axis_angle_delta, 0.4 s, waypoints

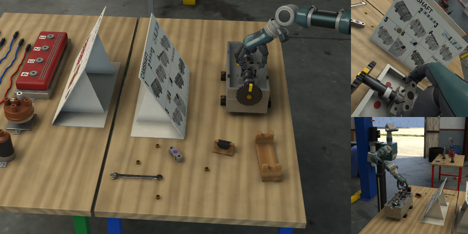R 459 -659 190, 0 -1 -100, 100 -1 0, 56, tips 15 11 124, 24 79 125, 6 85 125, -10 43 56, -22 42 51. Base. Camera 628 987 1308, 5 -77 -64, -100 -6 0

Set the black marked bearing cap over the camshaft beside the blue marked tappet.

position: 0.4 -0.5 -0.7; gripper: 4.1; thumb: 0.0 2.2 -0.3; index: -0.1 -0.5 0.0; middle: 0.1 -1.7 -0.4; ring: 0.0 0.0 0.0; little: 0.0 0.0 0.0
base: 0.0 0.0 0.0
